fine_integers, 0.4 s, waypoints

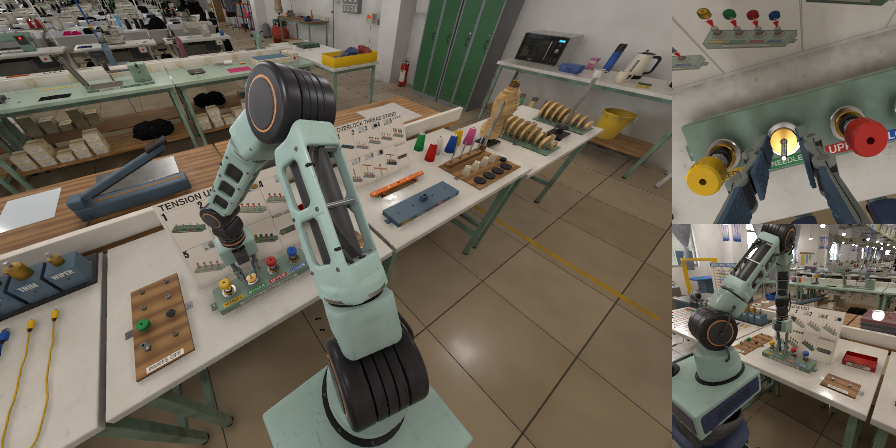R 486 83 65, 1 0 -100, -1 -100 0, 31. Base. Camera -14 90 725, 58 -39 -71, -56 -83 0
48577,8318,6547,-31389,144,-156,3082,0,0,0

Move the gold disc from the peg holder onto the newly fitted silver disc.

48577,8318,6547,-31388,160,-126,4100,-3,10,-1
